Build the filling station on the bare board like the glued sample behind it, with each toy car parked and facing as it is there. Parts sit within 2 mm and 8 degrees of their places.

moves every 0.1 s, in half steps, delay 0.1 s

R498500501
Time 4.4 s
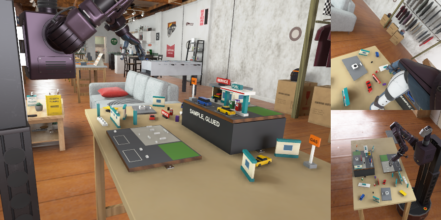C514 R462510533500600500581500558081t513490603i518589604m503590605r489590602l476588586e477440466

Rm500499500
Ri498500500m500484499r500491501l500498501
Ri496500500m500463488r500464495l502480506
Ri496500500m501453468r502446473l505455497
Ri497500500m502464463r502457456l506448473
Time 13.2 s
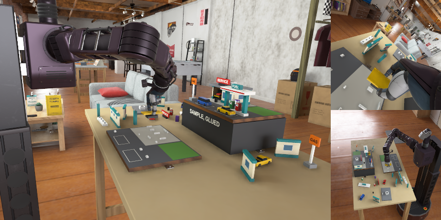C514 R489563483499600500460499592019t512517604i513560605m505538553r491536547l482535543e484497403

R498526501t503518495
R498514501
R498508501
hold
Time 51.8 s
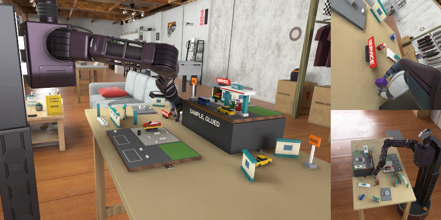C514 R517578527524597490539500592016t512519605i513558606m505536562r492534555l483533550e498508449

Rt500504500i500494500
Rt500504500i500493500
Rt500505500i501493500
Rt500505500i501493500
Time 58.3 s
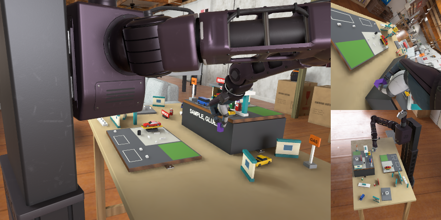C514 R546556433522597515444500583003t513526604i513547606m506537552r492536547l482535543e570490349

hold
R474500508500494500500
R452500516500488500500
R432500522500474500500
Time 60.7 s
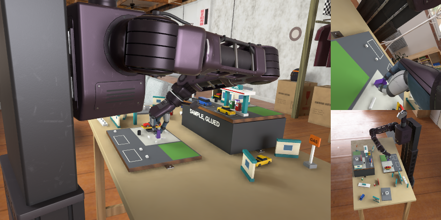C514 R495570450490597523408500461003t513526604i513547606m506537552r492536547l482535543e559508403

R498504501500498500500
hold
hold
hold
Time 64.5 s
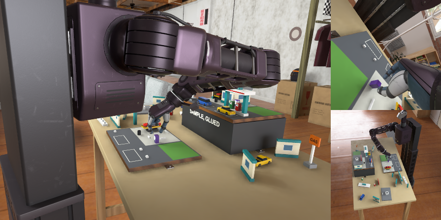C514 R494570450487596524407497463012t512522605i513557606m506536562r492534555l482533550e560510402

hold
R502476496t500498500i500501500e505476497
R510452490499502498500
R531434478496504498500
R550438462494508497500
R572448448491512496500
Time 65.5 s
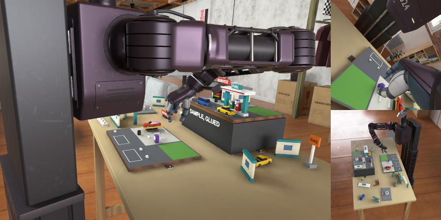C514 R513555437493598518404498473015t512520605i513558606m506536562r492534555l482533550e569499382

R598498430487518494500e511476406
R597500431485518495500e505484412
R598500433486518496500e501492412
R598500433486518496500e496486424
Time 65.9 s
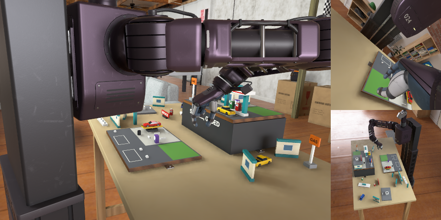C514 R532554423497599511401499485015t512520605i513558606m506536562r492534555l482533550e571495363

R595502432486518496500e493474435
R587502439488516495500e492472449
R576504447489514497500e493480463
R558506460e494486478
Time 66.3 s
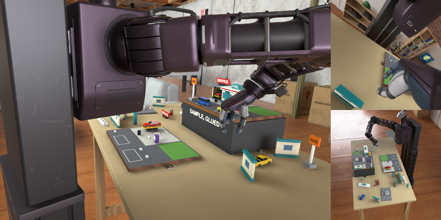C514 R550554410499600503400500497015t512520605i513558606m506536562r492534555l482533550e570492350

R541508472e496488484
R523506484499500498500e498494492
R512504493e499494498
R503502498e499496498
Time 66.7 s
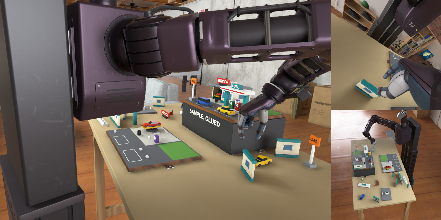C514 R560555403500600501400500501015t512520605i513558606m506536562r492534555l482533550e569490346

R500500500e500500500
hold
hold
hold
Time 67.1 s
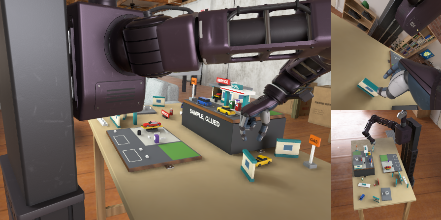C514 R561556403500600500400500501015t512520605i513558606m506536562r492534555l482533550e569489346

R498526501500498500500
R497550502500494500500
R497560502
R497548502500496500500
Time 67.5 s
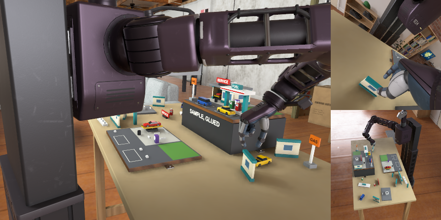C514 R560562403500600500400500498015t512520605i513558606m506536562r492534555l482533550e570492348

R497534499499498498500
R497522499
hold
R498506501
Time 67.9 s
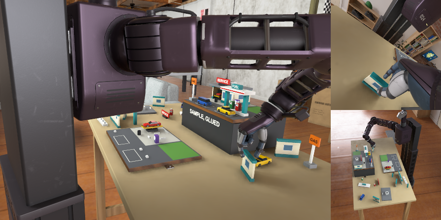C514 R560568403501600500400501497015t512520605i513558606m506536562r492534555l482533550e570495350

hold
hold
hold
Rt500507500i500494500
hold
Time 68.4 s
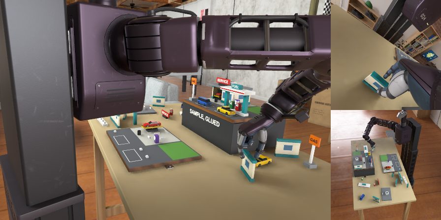C514 R560569403501600500400501497015t512520605i513558606m506536562r492534555l482533550e571496350

Ri500493500
Rt500506500i500493500
Rt500505500i501493500
Rt500506500i501493500
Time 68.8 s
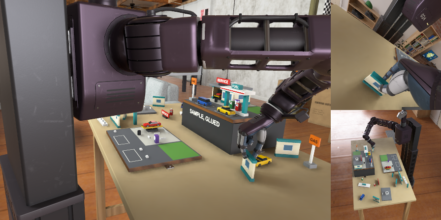C514 R560569403501600500400501497003t512527605i513550606m506536562r492534555l482533550e571496350

Rt501504498i501494498
Rt501509497i502490496m500500498r500500498l500500499
Rt501514495i502486494m500500497l501500498
Ri502488495r500500497
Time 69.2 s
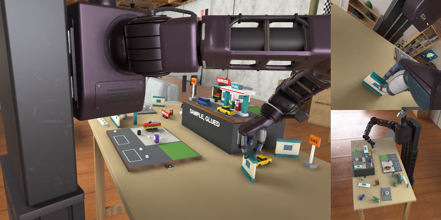C514 R560569403501600500400501497002t512528605i514548606m506536561r492534554l482533550e571496350

R498496501t502514495m500500497l501500498
R498480501t502513495m500500497r500500498l501500498e499486498
R496462500r500500498e498480492
R494440501500502500500t502512496i502487495m500500497r500500498l500500498e495468482
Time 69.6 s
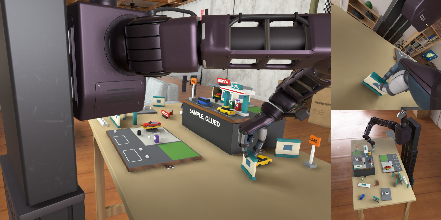C514 R561567403501600500400501497001t512529604i513548606m506536557r492534552l483533547e570495350

R488426502500508500500e492468474
R476410507500516500500m500500497r500500498l500500498e489462469
R459402509500524500500e486460464
R435410516500532500500e486462467
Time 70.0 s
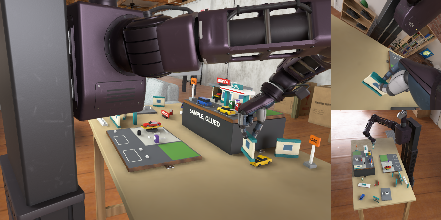C514 R558552404501600500400501504001t512529604i513548606m506537554r492534550l483533545e569489346

R413428522498540501500m500501499r499501498l500501499e487470473
R399454528499542503500e489472481
R392474532501542502500
R388490538501542502500
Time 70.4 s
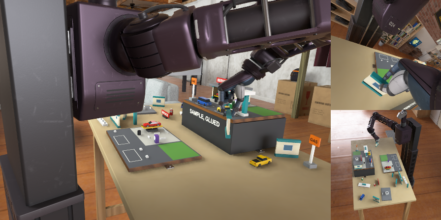C514 R542540408501600500404501529002t512529604i513548606m506537553r492534548l482534544e567482341

R388498546501544502500
R396500559501544502500r500501499l500501499e498448570
R405500572500544500500e489426598
R416500587502544499500e476416624
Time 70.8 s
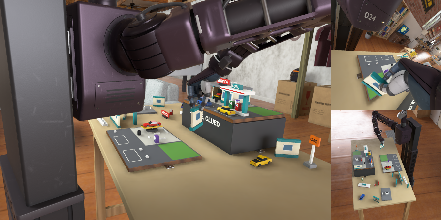C514 R522539417501600499416501555002t512529604i513548606m506537553r491535547l482534543e566475348

R427502594503544501500e462424632
R439502604503542501500e460444631
R449504608501542502500e463474625
R456508613503542501500e471506618
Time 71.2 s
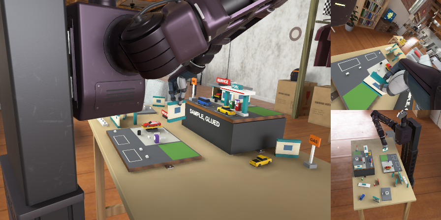C514 R509539435501600499435502576002t512529604i513548606m506537553r492535547l482535543e560460372

R460516612503542501500
R465538605503536501500
R472564588503526501500
R482584554503514501500
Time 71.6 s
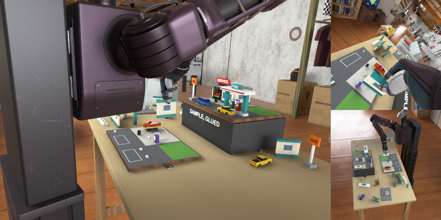C514 R502544455500600498457502590002t512529604i513548606m506537553r492535547l482535543e556464394

R492588526
R497570506
R498546501
R498526501
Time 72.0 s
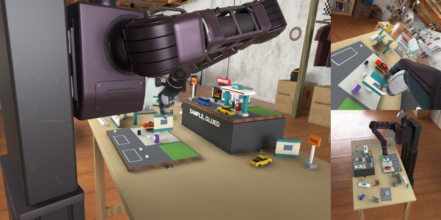C514 R501558460500600499460501592002t512529604i513548606m506537553r492535547l482535543e558482403

R498514501
R498508501
R497504499
R497504499
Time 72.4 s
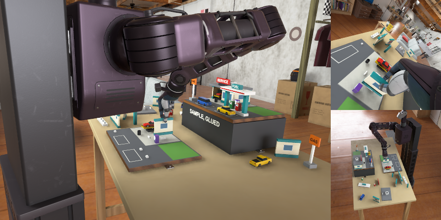C514 R501561460500600499460500592002t512529604i513548606m506537553r492535547l482535543e558486404

hold
R498502501
hold
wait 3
R497502499502502499500
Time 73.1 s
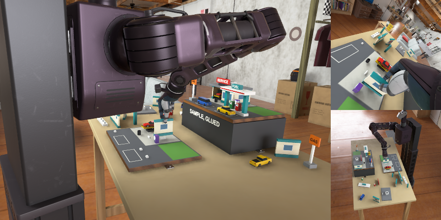C514 R501562460500600499460500592002t512529604i513548606m506537553r492535547l482535543e558487404

R497506499504504500500
R497510499507506501500
R497512499e505522497
R497514499
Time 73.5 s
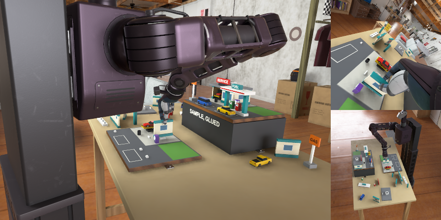C514 R501563460500600503463498593002t512529604i513548606m506537553r492535547l482535543e559490403

R498512501
R498512501
hold
R497504499
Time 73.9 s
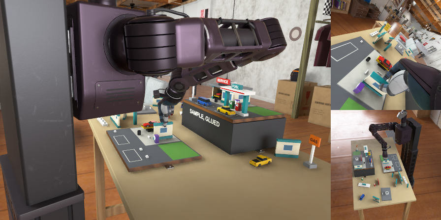C514 R501566460500600503463497593002t512529604i513548606m506537553r492535547l482535543e559492403

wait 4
Rt501506498i501494498
Rt501500500i500499500
Rt500498500i500502500
Rt500496500i499504500
Rt500491500i499510499m500500502r500500501l500500501
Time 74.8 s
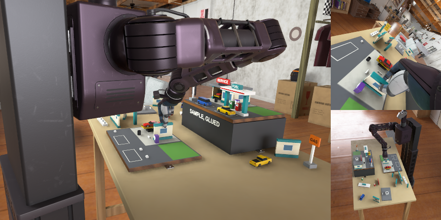C514 R501566460500600503463497593004t512527604i513550606m506537553r492535547l482535543e560493403

Rm500498503r500499505l501498502
Rt500496500m500499506r500499504l500498504
Ri500502500l500499503
R498492501m499500505r500500502l500500502
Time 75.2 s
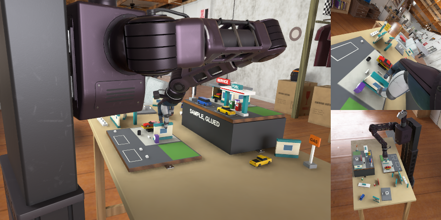C514 R500566460500600503463497593016t512519604i512559605m506536557r492534551l482533546e560493403

R498476501m499500504l500501503
R501458497m500500502r500500502
R506444494m500501501r500500502l500500501
R524438482500502500500m500501501l500500501
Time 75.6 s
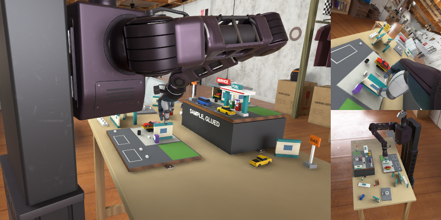C514 R501561460500600503463497593015t512520604i512559605m505536561r492534553l482534549e559489403

R546438464500504500500r500500502e516428436
R571448446500508500500l501500501e525434407
R590462432499512498500l501499501
R603478425497516499500
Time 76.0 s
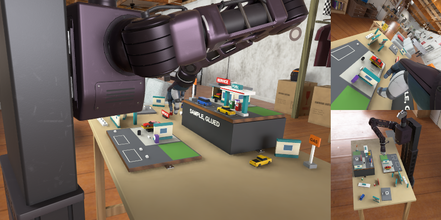C514 R511550452500600503466497594016t512520604i512559605m505537562r492534555l482533550e562477391

R606490423497518499500
R609496429498518501500e518504366
R612498438498518501500e514528368
R618500449497520499500e511552374
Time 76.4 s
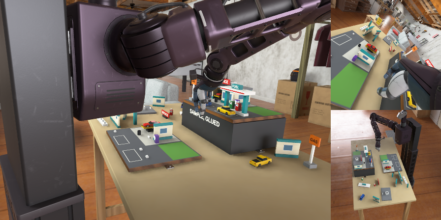C514 R532548438500600503478497597016t512520604i512559605m505537562r492534555l482533550e567473366

R624502459497518499500e505564391
R627500472497518499500e498548420
R630500486499518498500
R631498499498518497500
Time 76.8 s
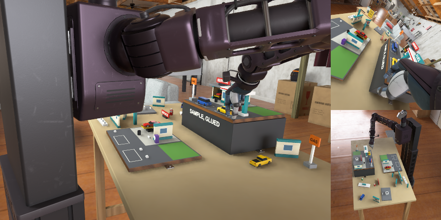C514 R556548430499600502490498599016t512520604i512559605m505537562r492534555l482533550e568483345

R630500511499518498500
R630502518497518499500
R630506522499518498500
R621512523499516498500
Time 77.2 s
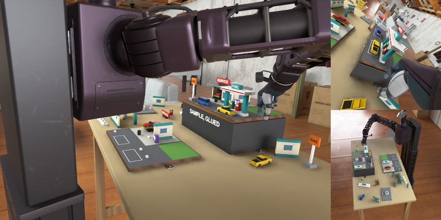C514 R582548432500600501502499600016t512520604i512559605m505537562r492534555l482533550e569487345

R604520521499514498500e511522551
R579526517499510498500
R548530512
R523528508
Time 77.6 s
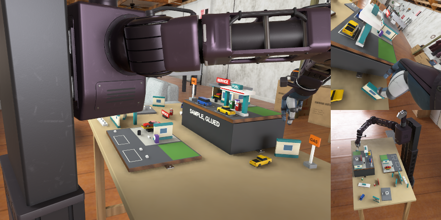C514 R601552435499600500510500599016t512520604i512559605m505537562r492534555l482533550e571491354

R509518504
R504508502
hold
hold
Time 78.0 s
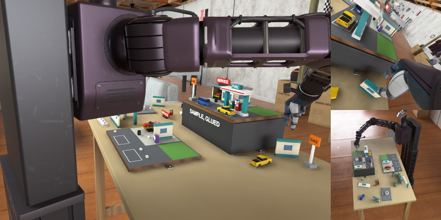C514 R604556435500600500511500599016t512520604i512559605m505537562r492534555l482533550e571494357

R496498500
hold
hold
R500524500
